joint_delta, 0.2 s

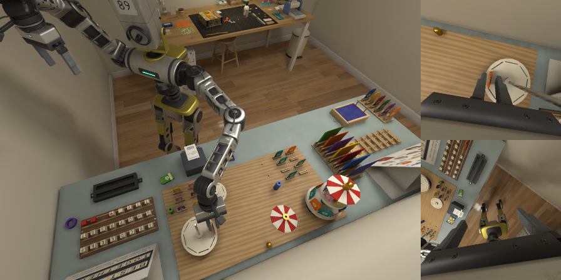R joints 153 2 -127 46 -25 116 -142, 398 -67 565, 0 0 -100, 0 -100 0, 110. L joints 85 63 -93 65 -108 66 51, 551 552 133, 30 29 -91, 69 -72 0, 20. Torso joints 467. Base. Camera 682 620 921, -51 -27 -82, -44 90 -2

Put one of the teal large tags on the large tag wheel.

R500500500500500500500500 L525532506544484549551500
